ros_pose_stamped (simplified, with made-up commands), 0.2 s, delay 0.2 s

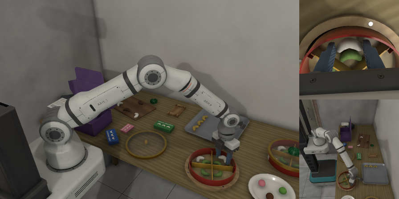R 446 -534 33, 1 0 -100, -44 -90 0, 46. Base. Camera -420 -696 835, 74 45 -51, 50 -87 -4
pose: {position: {x: 0.4457, y: -0.5335, z: 0.0330}, orientation: {x: -0.974, y: 0.225, z: -0.005, w: 0.001}}
gripper: {position: 0.0457}
base: {forward: 0.0000, left: 0.0000, turn_left: 0.000}

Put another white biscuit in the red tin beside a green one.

pose: {position: {x: 0.4459, y: -0.5336, z: 0.0171}, orientation: {x: -0.974, y: 0.225, z: -0.006, w: 0.000}}
gripper: {position: 0.0537}
base: {forward: -0.0001, left: 0.0000, turn_left: 0.000}
